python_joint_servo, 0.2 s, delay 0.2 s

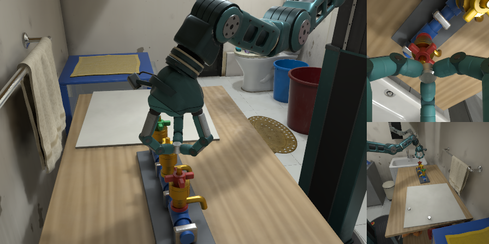R joints -16 64 46 -14 -73 -160, 706 160 176, -1 0 -100, -100 7 1, 14, tips 0 -16 135, 13 8 135, -13 8 135. Torso joints 674. Base. Camera 968 602 504, -47 -75 -46, -85 53 0
arm.servo_j([-0.287, 1.121, 0.797, -0.239, -1.266, -2.792])
arm.gripper.move(0.014)
arm.move_thumb(0.000, -0.016, 0.135)
arm.move_index(0.013, 0.008, 0.135)
arm.move_middle(-0.013, 0.008, 0.135)
torso.move(0.674)
base.move(0.000, 0.000, 0.000)

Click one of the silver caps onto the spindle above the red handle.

arm.servo_j([-0.304, 1.136, 0.712, -0.241, -1.194, -2.776])
arm.gripper.move(0.000)
arm.move_thumb(0.000, -0.005, 0.128)
arm.move_index(-0.002, -0.001, 0.124)
arm.move_middle(0.002, -0.001, 0.123)
